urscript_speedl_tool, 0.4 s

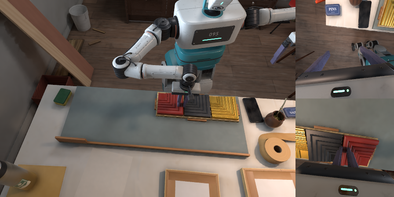R 175 916 531, 0 100 -1, -100 0 8, 19. L 706 764 706, 0 100 0, -99 0 -17, 128. Base. Camera 975, -1 85 53, 100 1 0

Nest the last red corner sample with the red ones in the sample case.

speedl(in_tool([0.000, 0.000, 0.000, 0.00, 0.00, 0.00]), a=5) # right
rq_move(191) # right
speedl(in_tool([0.000, 0.000, 0.000, 0.00, 0.00, 0.00]), a=5) # left
rq_move(0) # left
set_base([0.000, 0.000, 0.000])
